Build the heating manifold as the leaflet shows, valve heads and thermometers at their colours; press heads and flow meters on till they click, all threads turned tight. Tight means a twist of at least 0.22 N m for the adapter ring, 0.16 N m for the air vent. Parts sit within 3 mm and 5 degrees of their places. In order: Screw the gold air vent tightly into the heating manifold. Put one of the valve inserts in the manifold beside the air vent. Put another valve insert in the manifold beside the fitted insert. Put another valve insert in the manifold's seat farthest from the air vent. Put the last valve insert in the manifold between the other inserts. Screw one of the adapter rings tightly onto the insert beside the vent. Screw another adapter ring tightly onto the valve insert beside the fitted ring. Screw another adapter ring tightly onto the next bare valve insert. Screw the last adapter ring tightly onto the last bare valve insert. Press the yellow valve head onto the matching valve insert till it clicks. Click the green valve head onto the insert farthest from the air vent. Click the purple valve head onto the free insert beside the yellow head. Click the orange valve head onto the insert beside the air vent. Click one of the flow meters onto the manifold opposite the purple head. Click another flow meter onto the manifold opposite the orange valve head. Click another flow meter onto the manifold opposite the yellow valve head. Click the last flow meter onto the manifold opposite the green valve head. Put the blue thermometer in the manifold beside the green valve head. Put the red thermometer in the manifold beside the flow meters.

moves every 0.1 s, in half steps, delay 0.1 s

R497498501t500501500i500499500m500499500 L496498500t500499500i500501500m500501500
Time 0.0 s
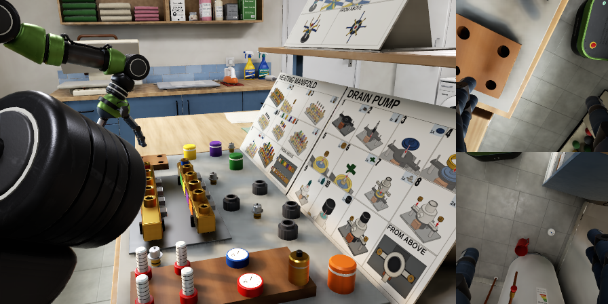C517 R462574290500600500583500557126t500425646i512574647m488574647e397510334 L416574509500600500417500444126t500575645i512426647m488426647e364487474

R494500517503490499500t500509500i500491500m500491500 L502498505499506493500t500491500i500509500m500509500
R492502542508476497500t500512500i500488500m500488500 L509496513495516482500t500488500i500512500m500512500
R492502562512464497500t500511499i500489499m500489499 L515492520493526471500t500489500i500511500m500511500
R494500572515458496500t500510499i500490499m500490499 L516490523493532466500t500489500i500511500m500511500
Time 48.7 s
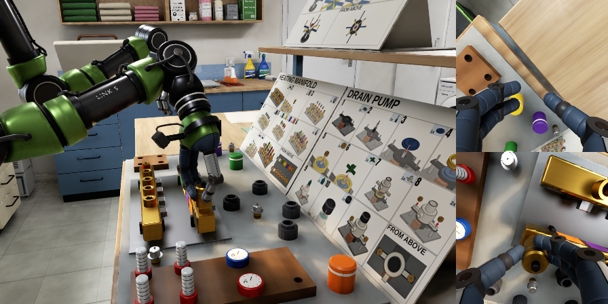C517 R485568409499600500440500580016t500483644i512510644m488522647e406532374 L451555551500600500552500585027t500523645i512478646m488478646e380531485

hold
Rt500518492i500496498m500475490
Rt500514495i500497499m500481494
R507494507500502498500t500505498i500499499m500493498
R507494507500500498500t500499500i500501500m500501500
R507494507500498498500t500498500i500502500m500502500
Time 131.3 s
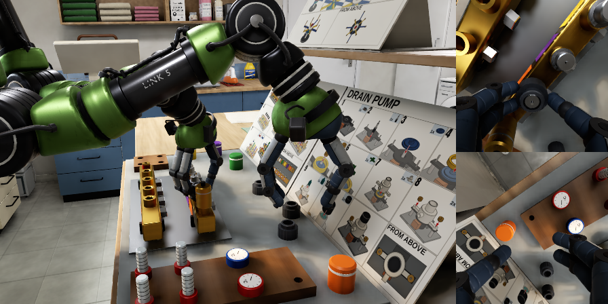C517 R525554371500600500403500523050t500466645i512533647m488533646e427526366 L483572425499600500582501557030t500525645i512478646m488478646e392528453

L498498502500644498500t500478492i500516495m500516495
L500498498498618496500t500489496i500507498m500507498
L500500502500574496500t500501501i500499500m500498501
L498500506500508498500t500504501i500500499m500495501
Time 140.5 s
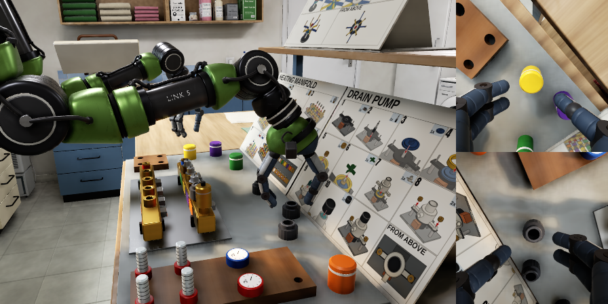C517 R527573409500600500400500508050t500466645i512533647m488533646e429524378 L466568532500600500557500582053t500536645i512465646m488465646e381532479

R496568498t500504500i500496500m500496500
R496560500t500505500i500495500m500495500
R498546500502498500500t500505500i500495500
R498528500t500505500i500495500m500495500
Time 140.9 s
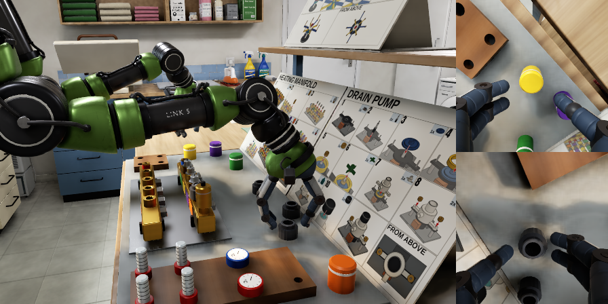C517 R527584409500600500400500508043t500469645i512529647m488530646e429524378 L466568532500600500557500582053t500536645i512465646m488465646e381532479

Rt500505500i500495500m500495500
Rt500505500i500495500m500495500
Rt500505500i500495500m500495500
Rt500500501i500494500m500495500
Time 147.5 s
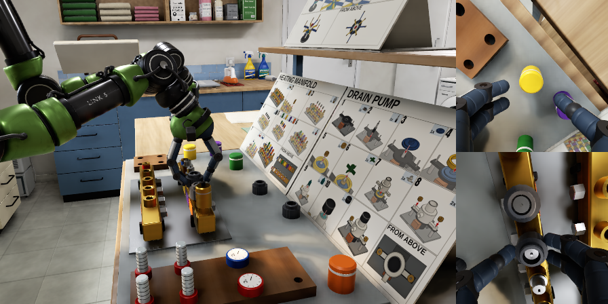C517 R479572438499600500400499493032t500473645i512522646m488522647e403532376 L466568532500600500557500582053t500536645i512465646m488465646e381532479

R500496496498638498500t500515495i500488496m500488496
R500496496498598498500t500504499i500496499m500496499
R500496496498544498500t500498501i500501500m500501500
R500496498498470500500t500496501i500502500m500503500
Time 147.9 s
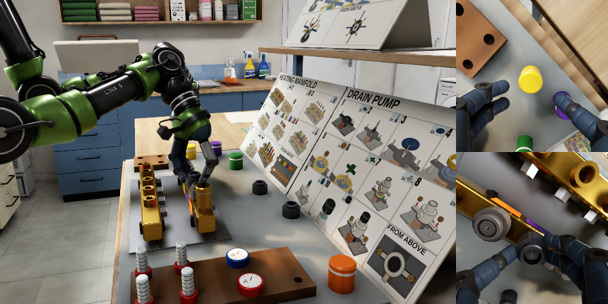C517 R479572438500600501423499564029t500476644i512522646m488522646e409529385 L467568532500600500557500582053t500536645i512465646m488465646e381532479

R500498498500414500500i500502500
R498498498500376500500
R498498498500362500500t500501500
R498498498500358498500
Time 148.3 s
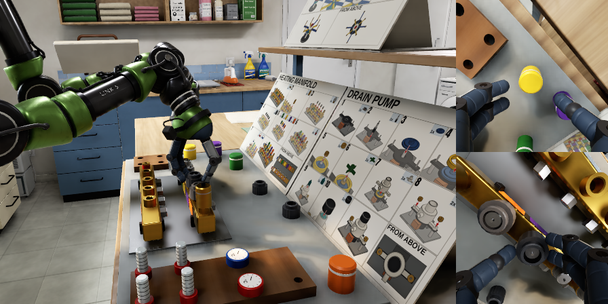C517 R479572439499600500406499535035t500472645i512524646m488524646e406531381 L466568532500600500557500582053t500536645i512465646m488465646e381532479

R500498500502366498500t500503500i500496500m500497500
R500498500502404496500t500499500m500496500
R500498500502458498500i500495500
R500498498502530498500t500503500i500498500m500498500
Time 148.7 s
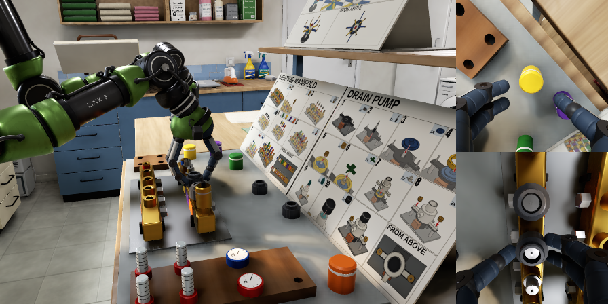C517 R479571439499600499408499461033t500473645i512523647m488523646e402533374 L466568532500600500557500582053t500536645i512465646m488465646e381532479

R500500498502588500500t500512497i500491497m500492498
R500500498502624500500t500520493i500485494m500486495
R500500498500640500500t500521492i500484494m500483494
R498498498498644498500i500483495m500482494
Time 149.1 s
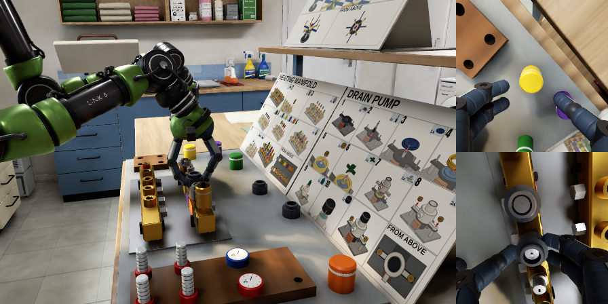C517 R479572438499600500400499493029t500476644i512521646m488522646e403532376 L466568532500600500557500582053t500536645i512465646m488465646e381532479

R498498498498636498500t500515495i500487496m500487496
R500498498498598498500t500505499i500496499m500495499
R500498498498544500500t500499500i500501500m500501500
R500498498498472500500t500498500i500502500m500502500
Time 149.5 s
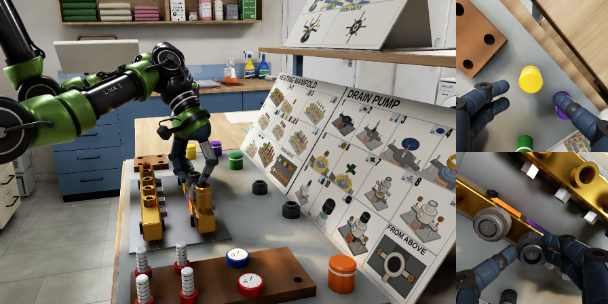C517 R479572438500600501423499564029t500476644i512521646m488522646e409529385 L466568532500600500557500582053t500536645i512465646m488465646e381532479

R500498498500414500500t500497500i500502500m500502500
R500500498500376500500
R498498498500362500500t500499500
R498498498500358498500i500499499
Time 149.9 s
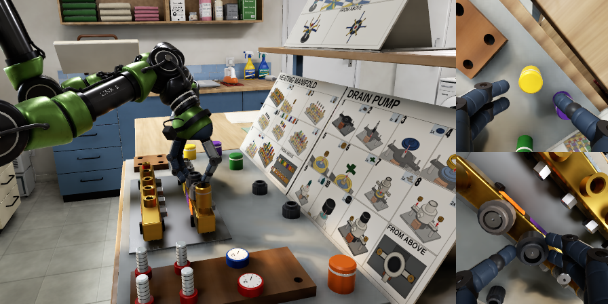C517 R479572439499600500406499535035t500473644i512524647m488525647e406531381 L467568532500600500557500582053t500536645i512465646m488465646e381532479

R500498500502366498500t500502501i500496500m500496500
R500498500504406496500t500498501i500496500m500495500
R500498500504458498500i500496500m500495500
R498498498502530498500t500500501i500499500m500499500
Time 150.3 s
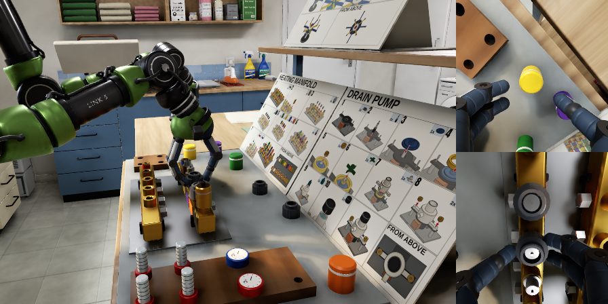C517 R479572439500600500409500458034t500472645i512523647m488522647e401533374 L466568532500600500557500582053t500536645i512465646m488465646e381532479

R500498496500588500500t500509498i500493498m500494498
R500498498500624500500t500518494i500487495m500487495
R500498498500640500500t500522492i500483494m500483494
R500498498500644498500m500483494
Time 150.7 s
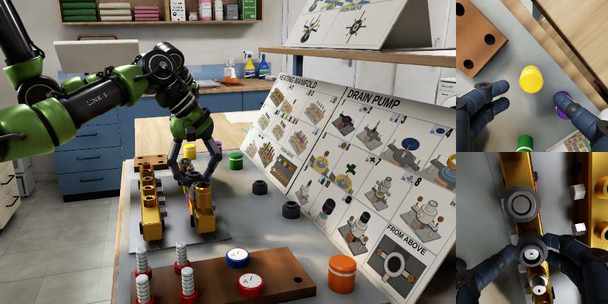C517 R479572438499600500400499493029t500475645i512521646m488521646e403532376 L466568532500600500557500582053t500536645i512465646m488465646e381532479

R500496498498638498500t500515495i500487496m500486496
R500496496498598498500t500505499i500496499m500495499
R500496498498544498500t500499500i500501500m500501500
R500498498498472500500t500497500i500502500m500502500
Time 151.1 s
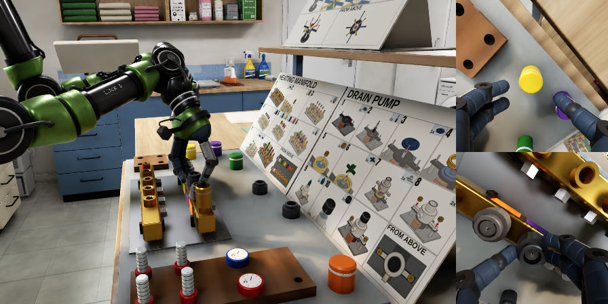C517 R479572438500600501423499564029t500475644i512521646m488522647e409529385 L466568532500600500557500582053t500536645i512465646m488465646e381532479

R500498498498414500500t500497500i500502500m500502500
R500498498500376500500
R498498498500362500500
R498498498502358498500t500502500
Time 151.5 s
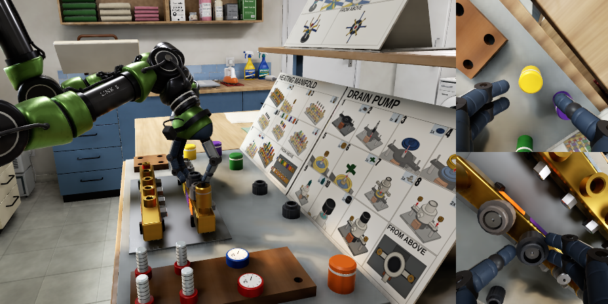C517 R479572439499600500406499535035t500472645i512524646m488524647e406531381 L467568532500600500557500582053t500536645i512465646m488465646e381532479

R500498500502366498500t500502501i500496500m500495500
R500498500502406496500t500503501
R500498500502458498500t500498501i500496500m500495500
R500500498502530498500t500503499i500497499m500497499
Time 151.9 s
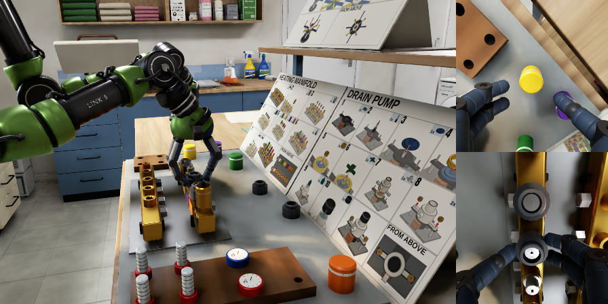C517 R479571439499600499408499461032t500473645i512523647m488522647e402533374 L466568532500600500557500582053t500536645i512465646m488465646e381532479

R500500496502588500500t500512496i500490497m500490497
R500500496500624500500t500520493i500484495m500484494
R500498496500640500500t500521492i500483494m500482493
R500498496498644498500t500521492i500483494m500482493
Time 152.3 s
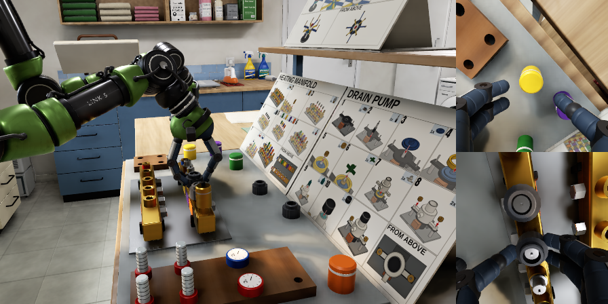C517 R479572439499600500400499503028t500476644i512521646m488521647e404532379 L466568532500600500557500582053t500536645i512465646m488465646e381532479

R498498496498636498500t500516495i500487496m500486495
R498496496498596498500t500505499i500496499m500495499
Rt500499500i500501500m500501500
Rt500498500i500502500m500502500
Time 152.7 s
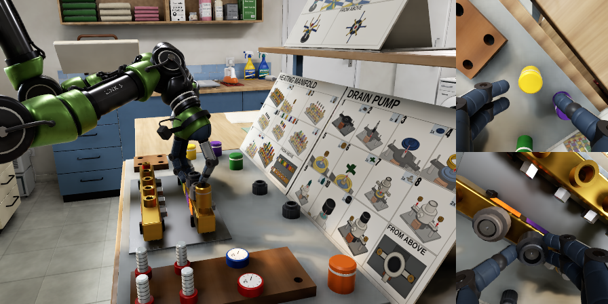C517 R479572439500600500423500564029t500475644i512521646m488521647e409529385 L466568532500600500557500582053t500536645i512465646m488465646e381532479

Rt500497500i500502500m500502500
hold
Rt500499500
R500500498t500501500
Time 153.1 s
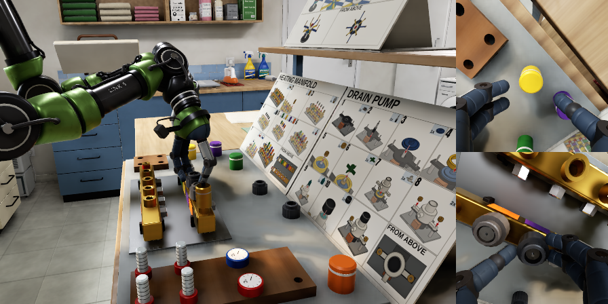C517 R479571438500600500428500569035t500472645i512524647m488525647e410529386 L466568532500600500557500582053t500536645i512465646m488465646e381532479

Rt500502500m500500499
R500500498500476500500
R498500500500432500500
R498500500500390500500
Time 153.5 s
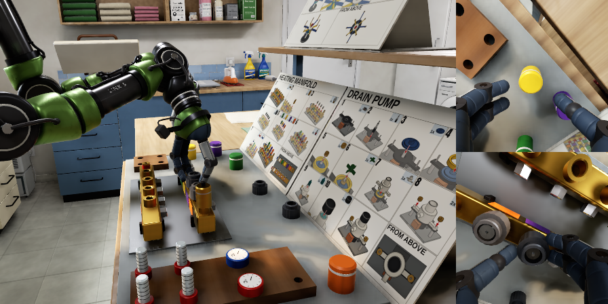C517 R479572438499600500420500559033t500474644i512525647m488525646e409529385 L467568532500600500557500582053t500536645i512465646m488465646e381532479

R498498498502366500500
R498498498502360498500
R498498500502358498500
R500498502502384496500t500499501i500495500m500496501
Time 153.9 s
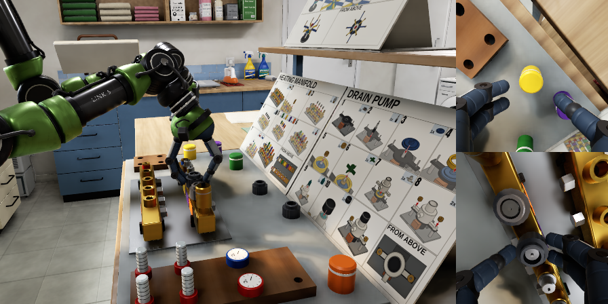C517 R479572438499600499400499495034t500473645i512525647m488525646e404532378 L466568532500600500557500582053t500536645i512465646m488465646e381532479

R500498500502428498500t500499501
R500498498502494498500i500495500m500496500
R500498498502562500500t500504499i500497499m500497499
R500498498502610500500t500513496i500490497m500491497
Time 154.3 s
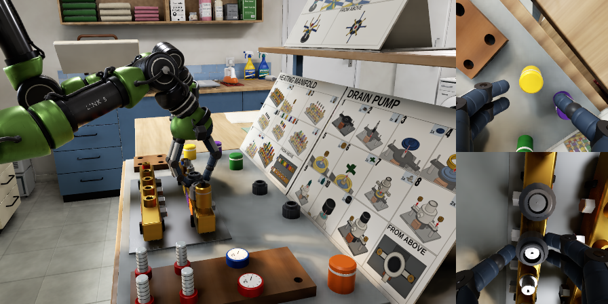C517 R479572438499600500406499466032t500473646i512522647m488522647e402533374 L466568532500600500557500582053t500536645i512465646m488465646e381532479

R500498498500634498500t500521492i500485494m500485494
R500498498500642498500t500521492i500484494m500483494
R500498498498646498500t500521493i500483494m500482494
R500496496498620498500t500510497i500491497m500491497
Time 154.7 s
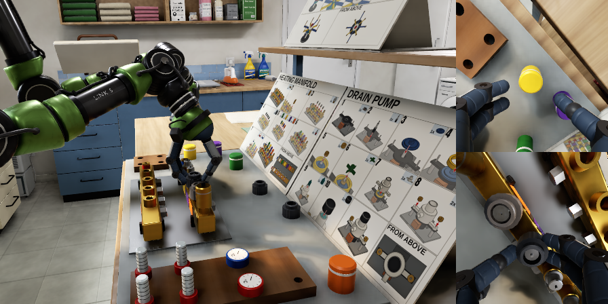C517 R479572438499600501406499533028t500476644i512520646m488522646e405531379 L467568532500600500557500582053t500536645i512465646m488465646e381532479

R500496496498574498500t500499500i500500501m500500501
R500496496498508500500t500498500i500502500m500501500
R500498498500440500500t500497500i500502500m500502500
R500498498500392500500i500502499m500502499
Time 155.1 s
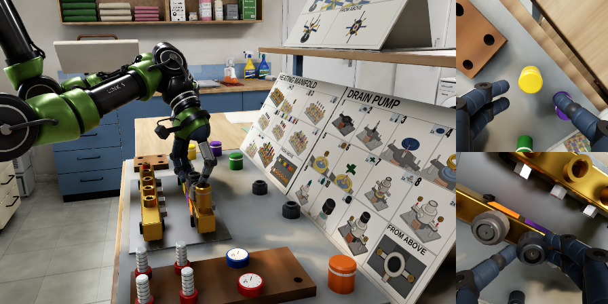C517 R479572438500600500423500564032t500474644i512523647m488524647e410529386 L466568532500600500557500582053t500536645i512465646m488465646e381532479

R498498498500368500500t500498500
R498498498500360498500
R498498500500358498500t500501500i500502500m500502500
R500498500502382496500t500503501i500496500m500496500
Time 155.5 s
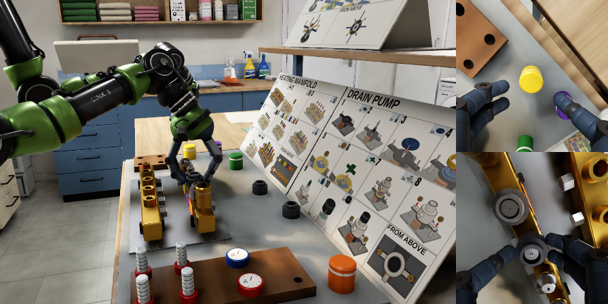C517 R479572438499600499401499485036t500472644i512525646m488526646e403532376 L466568532500600500557500582053t500536645i512465646m488465646e381532479

R502498500502428498500t500498501
R500498500502494498500
R498498498502562500500t500499500i500501500m500501500
R498500498502610500500t500509498i500494498m500494498
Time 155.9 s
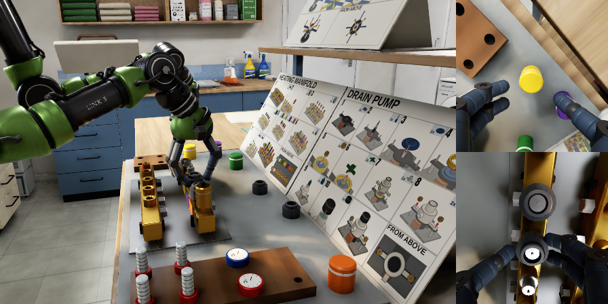C517 R479572439500600500406499467035t500471645i512522646m488523647e402533374 L466568532500600500557500582053t500536645i512465646m488465646e381532479

R500500498500634500500t500518495i500488496m500488496
R500498498500642498500t500523492i500484495m500483495
R500498498498644498500
R500498496498618498500t500510497i500492498m500492498
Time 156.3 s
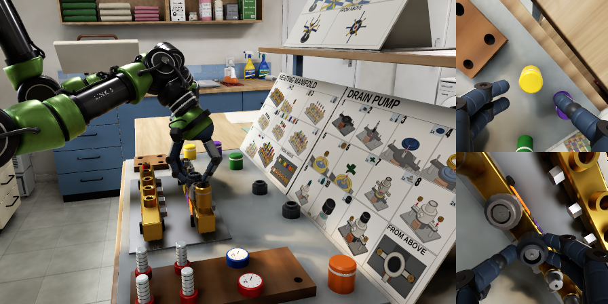C517 R479572438499600501406499534028t500476644i512521646m488521646e405531380 L467568532500600500557500582053t500536645i512465646m488465646e381532479

R500498496498574498500t500499500i500501500m500500499
R500498498498506500500t500497501i500501500m500501500
R500498498498440500500t500497501i500501500m500501500
R498500498500392500500t500498500
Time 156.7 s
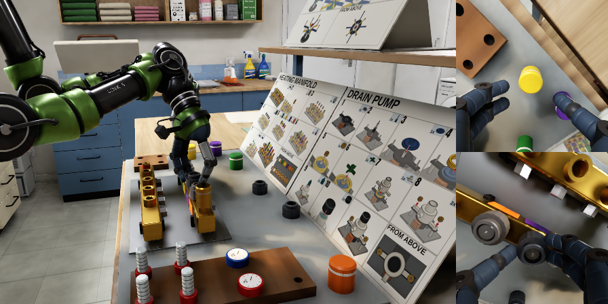C517 R479572439500600500419500559033t500473645i512523646m488523646e409529385 L466568532500600500557500582053t500536645i512465646m488465646e381532479

R498498498500368500500
R498498498500360498500t500501500m500501500
R500498500502358498500t500501500
R500498500502382498500t500503501i500496501m500496501
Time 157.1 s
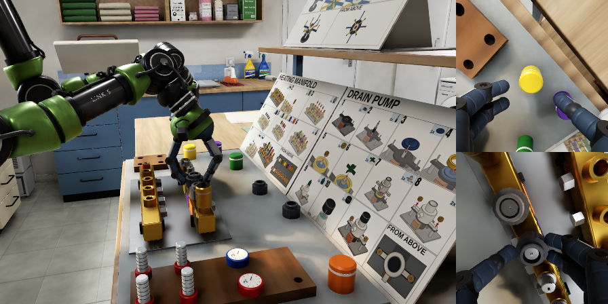C517 R479572438499600499400499495034t500473645i512524646m488524646e404532378 L466568532500600500557500582053t500536645i512465646m488465646e381532479

R500498500502428498500t500499500i500496500
R500498498502494498500i500501500m500495500
R498500498502562498500t500504499i500496499m500497499
R500500496502610500500t500513497i500489497m500491497
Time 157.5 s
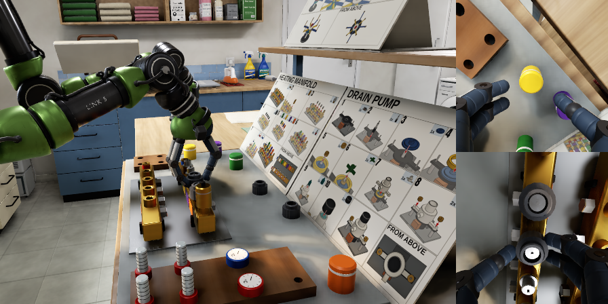C517 R479572439500600500408500461033t500472645i512523647m488522647e402533374 L466568532500600500557500582053t500536645i512465646m488465646e381532479

R500500498500634500500t500521493i500483494m500484494
R500498498500642500500i500485495
R498498496498642498500t500516495i500488496m500487496
R498498496498618498500t500508498i500494498m500494498
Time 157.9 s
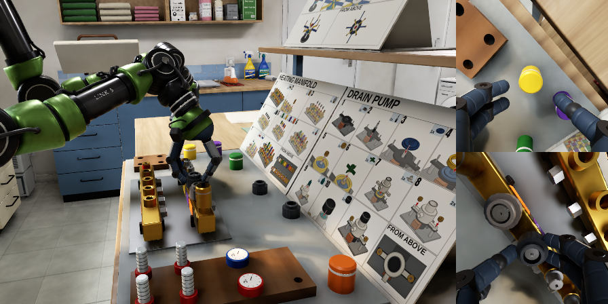C517 R479572439499600501406499534028t500476644i512521646m488521646e405531380 L467568532500600500557500582053t500536645i512465646m488465646e381532479

R500498496498572498500t500499500i500500501m500500501
R500498496498506500500t500498500i500501500m500501500
R500498498500438500500t500497500i500502500m500502500
R498500498500390500500t500497500i500502499m500502499
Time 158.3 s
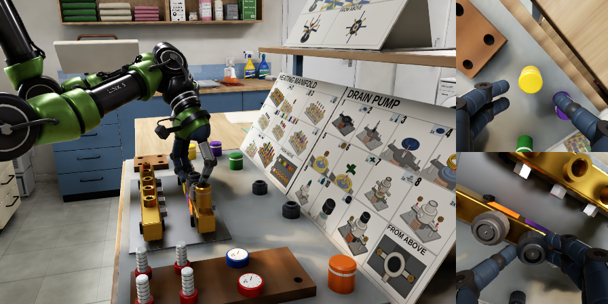C517 R479572438500600500424500565033t500474645i512524647m488523647e410529386 L466568532500600500557500582053t500536645i512465646m488465646e381532479

R498498498500366500500t500498500
R498498500500358498500t500501500
R500498500502356498500t500501500i500503500m500503500
R502498502502382496500t500499501i500496500m500495500
